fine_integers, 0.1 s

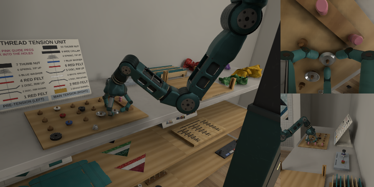R 397 277 8, 0 0 -100, -99 -14 0, 47, tips 0 -32 136, 27 16 136, -28 16 136. Base. Camera -267 725 431, 69 -62 -37, -63 -77 9
39660,27650,812,23701,-20614,-46,4679,0,-3177,13609,2722,1572,13612,-2761,1594,13614,0,0,0

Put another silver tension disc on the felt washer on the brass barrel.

39662,27643,835,23701,-20620,-47,3820,0,-2791,13610,2328,1375,13612,-2367,1397,13614,-1,-1,-3
